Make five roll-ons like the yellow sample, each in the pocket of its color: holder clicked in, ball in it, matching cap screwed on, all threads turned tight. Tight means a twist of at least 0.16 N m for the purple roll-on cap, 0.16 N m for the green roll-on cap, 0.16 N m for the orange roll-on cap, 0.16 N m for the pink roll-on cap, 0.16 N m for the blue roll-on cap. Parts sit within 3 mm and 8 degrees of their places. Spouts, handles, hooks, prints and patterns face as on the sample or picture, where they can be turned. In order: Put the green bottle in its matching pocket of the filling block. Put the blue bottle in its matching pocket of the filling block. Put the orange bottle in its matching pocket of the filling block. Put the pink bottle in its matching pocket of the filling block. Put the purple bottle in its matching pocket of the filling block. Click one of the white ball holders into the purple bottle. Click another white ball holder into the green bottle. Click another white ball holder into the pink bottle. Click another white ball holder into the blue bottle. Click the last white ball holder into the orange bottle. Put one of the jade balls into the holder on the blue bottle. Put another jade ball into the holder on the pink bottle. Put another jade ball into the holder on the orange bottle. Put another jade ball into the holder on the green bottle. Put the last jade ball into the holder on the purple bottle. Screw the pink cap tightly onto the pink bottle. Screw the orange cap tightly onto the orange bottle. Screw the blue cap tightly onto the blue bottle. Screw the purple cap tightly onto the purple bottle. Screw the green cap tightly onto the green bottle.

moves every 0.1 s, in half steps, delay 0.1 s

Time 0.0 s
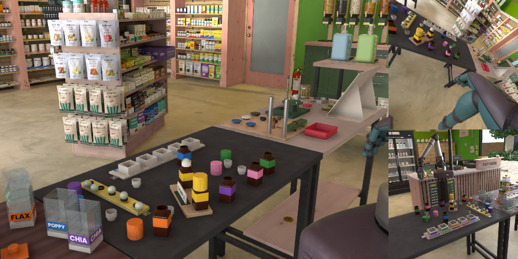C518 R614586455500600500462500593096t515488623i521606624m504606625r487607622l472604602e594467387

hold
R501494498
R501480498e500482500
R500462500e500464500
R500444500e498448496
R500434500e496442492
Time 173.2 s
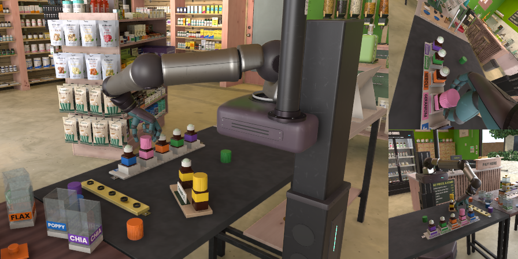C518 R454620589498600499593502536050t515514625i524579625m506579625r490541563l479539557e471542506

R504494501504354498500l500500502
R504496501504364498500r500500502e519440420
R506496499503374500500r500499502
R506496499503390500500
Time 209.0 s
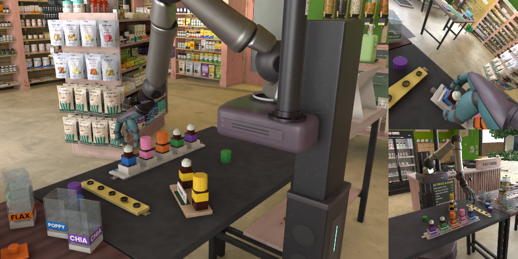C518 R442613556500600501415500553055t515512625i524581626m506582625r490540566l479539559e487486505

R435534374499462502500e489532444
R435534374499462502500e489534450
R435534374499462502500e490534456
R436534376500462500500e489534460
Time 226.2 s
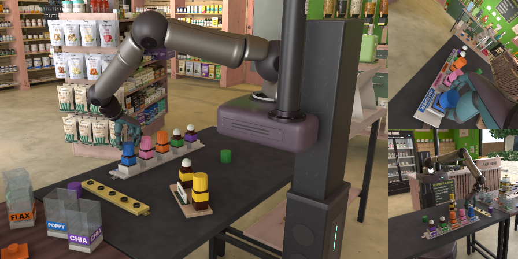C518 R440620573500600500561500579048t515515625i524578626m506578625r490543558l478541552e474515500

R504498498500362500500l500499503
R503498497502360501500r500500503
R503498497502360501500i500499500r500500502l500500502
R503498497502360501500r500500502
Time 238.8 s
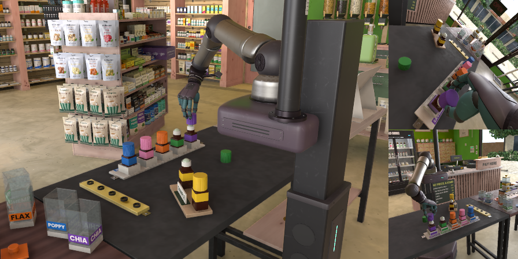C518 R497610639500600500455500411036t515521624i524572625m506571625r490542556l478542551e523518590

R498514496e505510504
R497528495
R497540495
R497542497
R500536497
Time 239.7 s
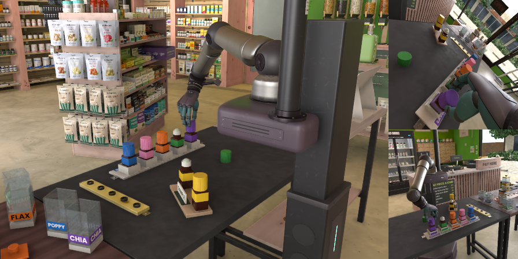C518 R496618639500600500455500411035t515521624i524572625m506571625r490542556l478542551e524524591

R500502497500546500500t500513498i499494499m500494498r500501500
R500500497500590500500t501518496i499492498m500492497
R503500497500626500500e530398486
R503500497500640500500t502519496i499492499m500491498
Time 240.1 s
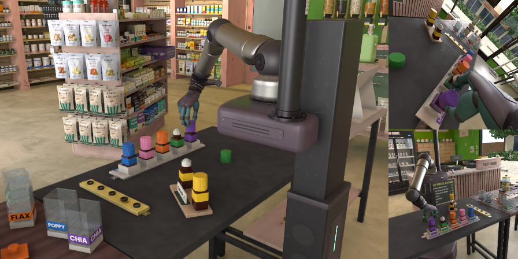C518 R496618639499600500439500421035t514521624i524571625m506571625r490543556l478542551e525519591

R503500497500646500500
R501498496500646500500r500500499
R503500497500646500500e515410463
R503500497499642502500
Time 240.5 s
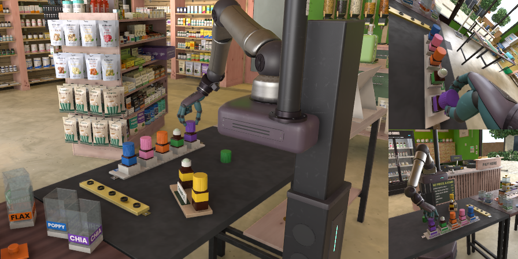C518 R496618639499600501401499488035t514521624i524571625m506570625r490543556l478542551e528502586

R505500497499626502500t502517497i499494499m500493498e523440475
R505500494498608499500t502515497
R505502491497594497500e464472468
R504502493497592497500t502513498i499495499m499494498e399488443
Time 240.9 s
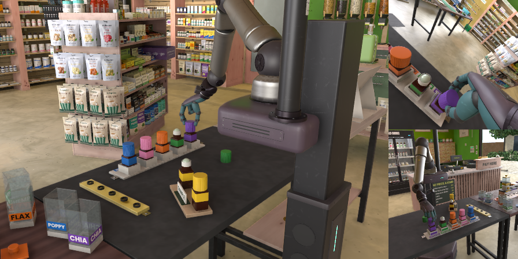C518 R496618640499600501418499557035t514521624i524571626m507571626r490543556l478542551e531492582

R502502494498598499500t502512498e354504419
R501502496501606498500t502511498m500494498
R501502496501618498500t503512498
R500500497501630498500t503513498i499493499m500493498
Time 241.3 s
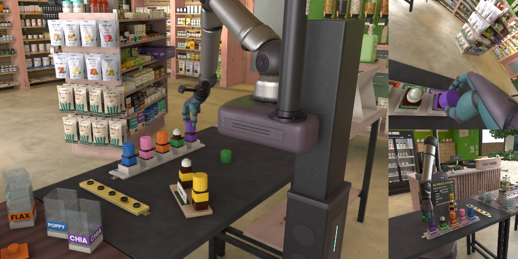C518 R497619639500600499459501591035t514521624i524572626m506571625r490543556l478542551e514491571

R500500497501638498500t502514497i499492498m500492497
R497500497501642498500t500515497m500492498e383590407
R494500498503644500500
R496500499501646498500t500517496i498492498m500492498
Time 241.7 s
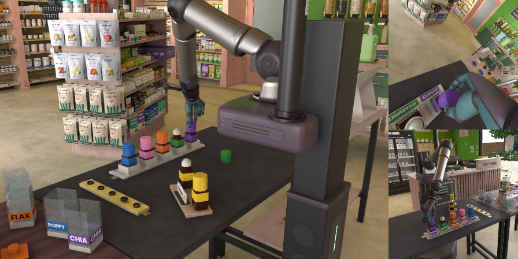C518 R497619639500600499522501598035t516521624i524572625m506571625r490543556l478542551e491500554

R496500499501646498500t501518496
R496500499501646498500
R496502499500644497500
R497502497498640499500
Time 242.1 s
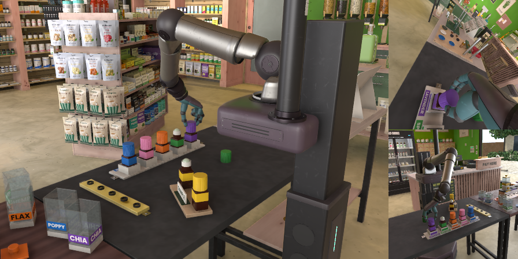C518 R497619639499600500591501542035t515521624i524572625m506571625r490543556l478542551e484515553

R498500499498604499500
R500500500498560499500
R500500500
hold
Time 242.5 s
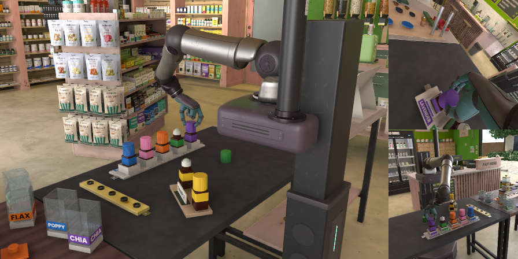C518 R496619638500600500598500480035t515521624i524572625m506571625r490543556l478542551e490526565

hold
hold
R503500500500498500500t500515497i499493499m500493498
R503500500500488500500t500506499i500497499m500497499
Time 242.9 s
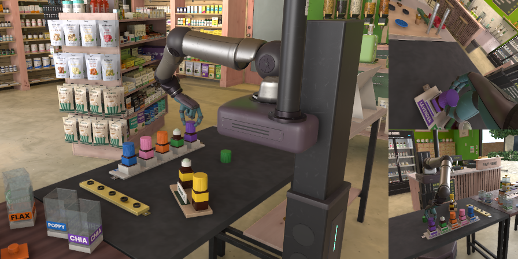C518 R496619639500600500597500477035t515521624i524572625m506571625r490543556l478542551e490527566

R503500500500450500500t500499500i500501500m500501500
R502500501502408501500t500497500i500503500m500503500
R501498498502378501500t500495500i500505500m500505500
R501496498501362498500t499494500i500507500m500508500r500498503l500499501e469416418
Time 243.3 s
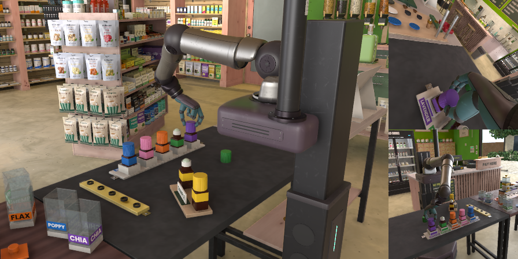C518 R497619639499600500600501498038t516519624i524573625m506572625r490543556l478542551e487524561

R501496498501356498500t500496500i500504500m500506500r500498506l501498505
R500496497501352498500t500498500m500503500r500499505l500499504
R498498496501352498500r500499503l500499503
R498496496503352500500r500500502l501498503
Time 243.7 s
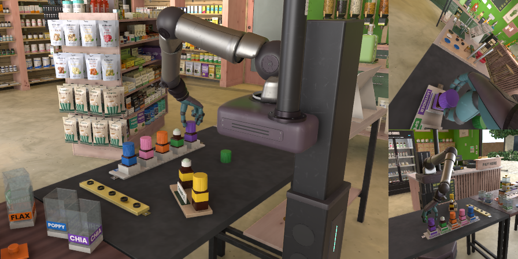C518 R497619639500600499573501568050t515514624i524579625m506579625r490541561l479540555e485510551

R500498497502352501500r500500502
R498498499502354501500r500500502l501499503
R497496497502364504500r500500502e658432619
R496492499502378504500r500500502
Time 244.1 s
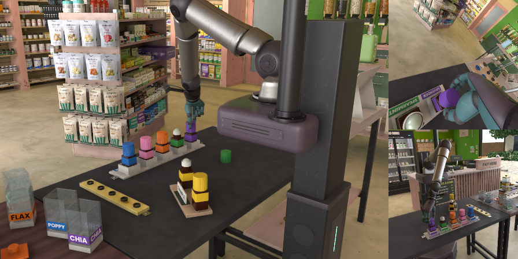C518 R497620639501600499501501600050t515514624i524579625m506579625r490541563l479538558e497496560

R494492498502390504500r500500502l500501501
R497492497502404504500
R499490502502414504500e651502572
R501490506502422504500e593512545
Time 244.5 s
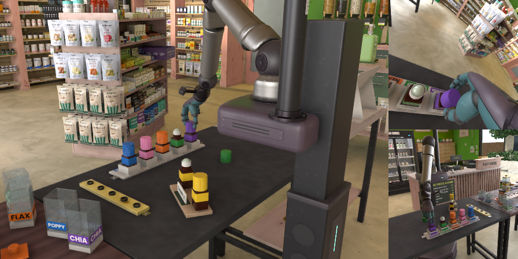C518 R496620638501600499442501581050t515514624i524579625m506579625r490540565l479539559e523490577

R502492504502422504500e540522527
R500496500502404501500
R501500496500382500500
R505500494498366499500
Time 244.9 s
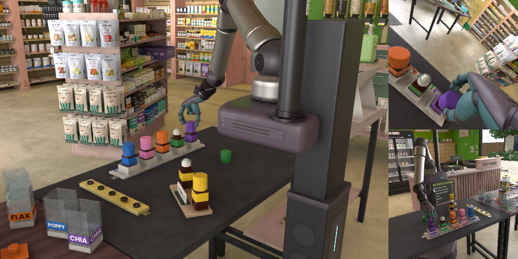C518 R495618640499600501412499547050t515514624i524579625m506579625r490540566l479539559e534493583

R509502492498358496500
R511500493498356496500e484596536
R509500495500354497500
R508500496498354499500
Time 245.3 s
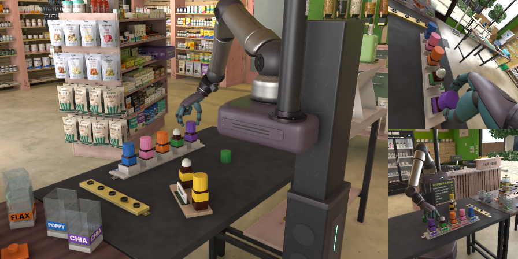C518 R495619639499600501404500473050t515514624i524579625m506579625r490540566l479539559e531505588

R507500498498366499500
R504498498498404499500
hold
hold
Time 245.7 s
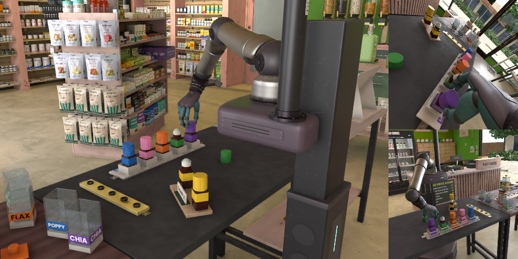C518 R496619639500600500442500419050t515514624i524579625m506579625r490540566l479539559e526521591

hold
hold
hold
R500500497t500505500i500495500m500495500
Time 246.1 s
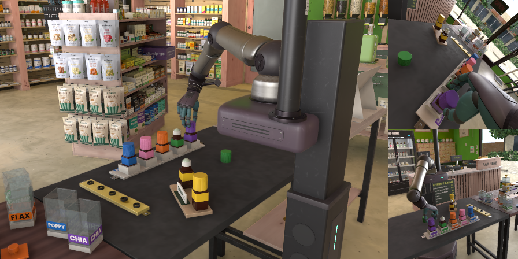C518 R496619639500600500455500411050t515514624i524579625m506579625r490540566l479539559e525524592

R500500497500504500500
R501500496500510500500t500505500m500495500
R501498496500522500500t500504500i500496500m500495500
R500498497500558500500t500501500i499500500m501500500
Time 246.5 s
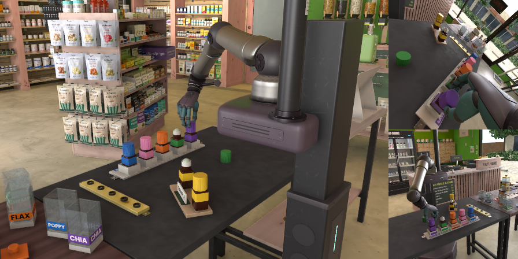C518 R496619639500600500452500412041t516518624i524574625m506574625r490540566l479539559e525524592

R500498497502596501500t500506499i499498500m500498499r500500499l500500499
R501498498502624501500t501513497i499496499m500496498r500500497l500500497
R501498498500636500500t501517497i499493499m499493498l501500497
R501498498500642500500i499492499r500500497
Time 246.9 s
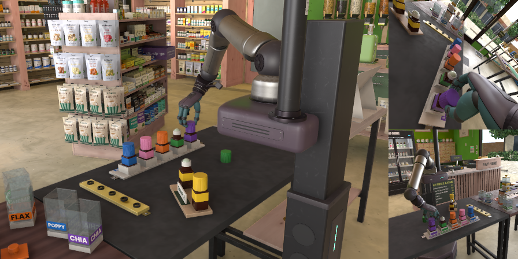C518 R496619639500600500415500447036t515522624i523573625m506572624r490540564l479539557e528513590

R501498498500644500500t502516497i499490498m500491498r500500497l501501498e519406467
R504498498500644500500t502517496i499489498m500491498l500500498
R504498498500640500500r500500497l500500498
R505498497500622500500r500500497l500500498e529446480
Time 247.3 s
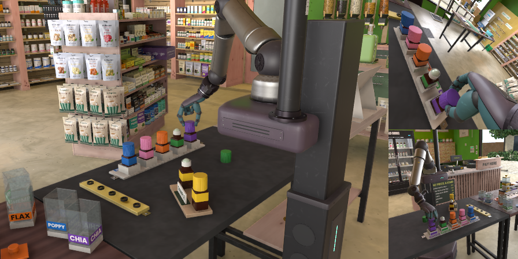C518 R495619639499600500403499524035t514522624i524572625m506571625r491540561l479539555e531498585

R505498494498602499500e505462478
R505500491498588499500r499501498l500501498e449476464
R504502493498584499500e386490440
R502500494498592499500e345504417
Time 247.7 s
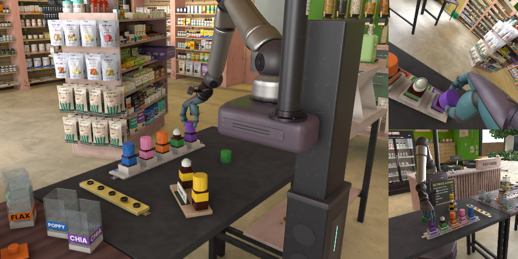C518 R496619639499600500432500573035t514522624i524572625m506571625r490541558l479540552e531491581

R501498498501600498500t503518496r500501499l500501499
R500498500501612498500
R500498500501626498500
R498498499501634498500r500501499l500501499
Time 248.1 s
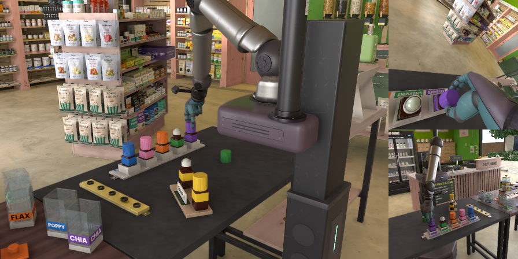C518 R497620639500600499483501598035t515522624i524572625m506571624r490542557l478541551e507492568

R497496497501640498500
R494498498503642500500e411596432
R493498496501642498500
R494498498501642498500
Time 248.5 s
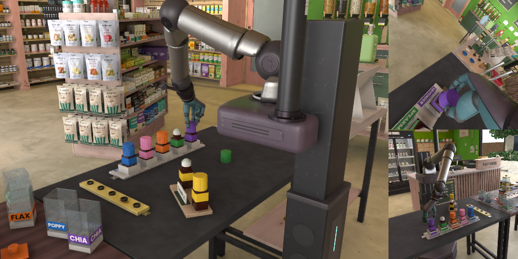C518 R497619639499600499557501582035t515521624i524571625m506571625r490542556l478542551e487505551

R496498499501642498500
R497498497498642499500
R497498497498642499500
R498498499498610499500
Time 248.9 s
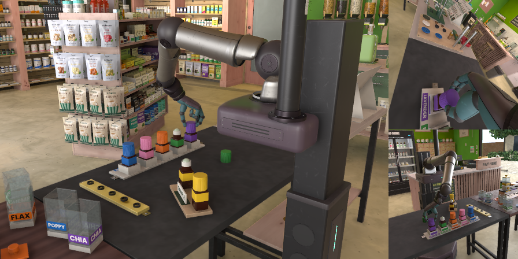C518 R497620639499600501596501526035t515521624i524571625m506571625r490542556l478542551e484519555

R500496497498568499500
R501496498t501517496i499491498m500493498r500501500
hold
hold
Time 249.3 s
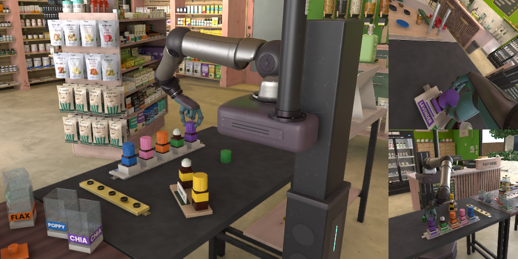C518 R496620639500600500598500478035t515521624i524571625m506571625r490543556l478542551e490528566

hold
R500498500500498500500t502515497
R500498500502488501500t501507499i499496499m500497499
R500498500502450501500t500499500i500501500m500501500
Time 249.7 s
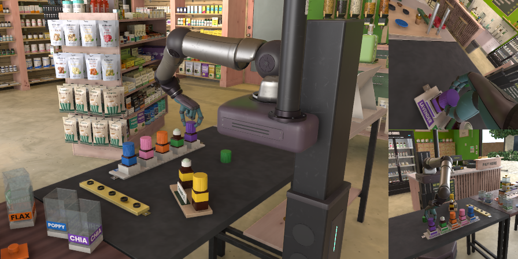C518 R496620639501600500598499478035t515521624i524571625m506571625r490543556l478542551e490528566

R501496498500408503500t500498500i500503500m500503500
R501496498500376500500t500496500i500505500m500505500
R501496498500362500500t500494500i500506500m500507500r500499502l500499501
R503498497501356498500r500498506l501498505
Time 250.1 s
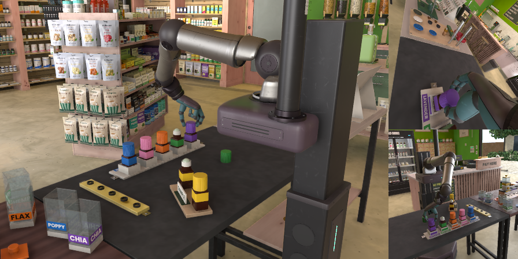C518 R496619639499600500597501525042t515518624i524576625m506575625r490543556l478542551e485521558

R503498497501354498500t500498500i500502500r500499504l500498504
R503498497501352498500r500497504l501498504
R501498496501352498500r500498504l500499504
R501500496503352500500
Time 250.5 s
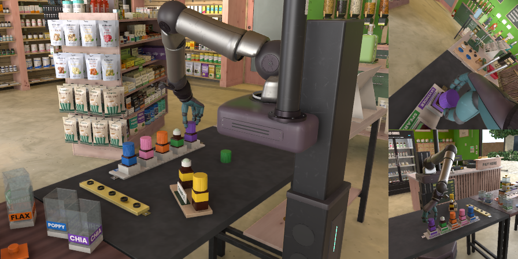C518 R496619639500600499549501587049t515515624i524579625m506579625r490540562l478539555e485507550

R501500496502354501500
R498498496503366503500r500500502l501500502e666430623
R497494497502378504500e681450620
R494492498502390504500r500501501
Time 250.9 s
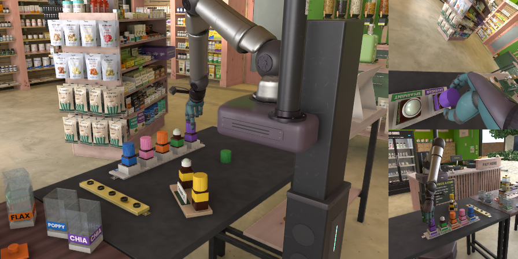C518 R497620639502600499474501597049t515515624i524579625m506579625r490539565l479539559e504494566

R497492497500406503500
R499490502502422504500e667502574
R502490504502432504500e613512548
R503494503502436504500e547516525
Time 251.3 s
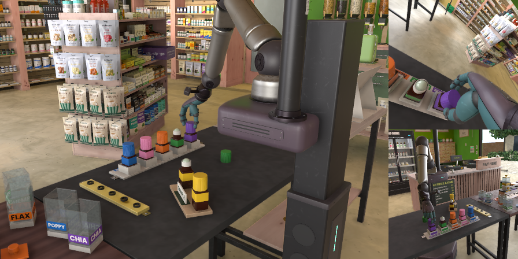C518 R496620638501600499434501575049t515515624i524579625m506579625r490540566l479539560e531490581

R503498500502424501500e488526511
R503500497500400500500
R502500494498376499500
R506500492497362497500
